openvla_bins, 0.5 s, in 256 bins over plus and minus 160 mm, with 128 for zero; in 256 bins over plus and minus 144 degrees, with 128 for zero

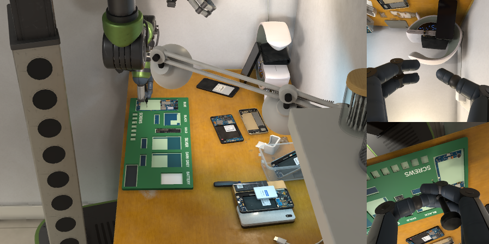R -120 -73 1780, 5 73 68, 14 -68 72, 0, tips 0 4 125, 12 -2 128, -12 3 128. L 95 -357 1783, 76 57 31, 8 -55 83, 24, tips 0 21 130, 12 -20 130, -12 -20 130. Base. Camera 1054, 0 -81 -58

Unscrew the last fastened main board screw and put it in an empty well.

106 137 134 128 140 136 0 128 128 128 128 128 128 128 128 128 128 128 128 128 128 128 48 128 128 128 128 128 128 128 128 128 128 128 128
